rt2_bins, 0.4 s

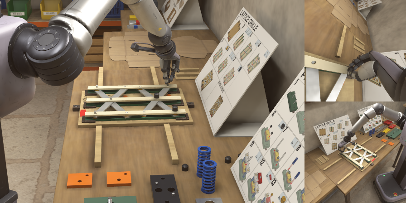R 640 -173 57, 0 0 -100, 100 1 0, 9, tips 12 26 104, 20 48 105, 5 48 105, -8 35 49. Base. Camera -737 -766 628, 83 39 -40, 43 -90 1

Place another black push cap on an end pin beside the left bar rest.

0 128 128 124 128 128 128 255 129 128 127 128 128 128 128 128 128 128 128 128 128 128 128
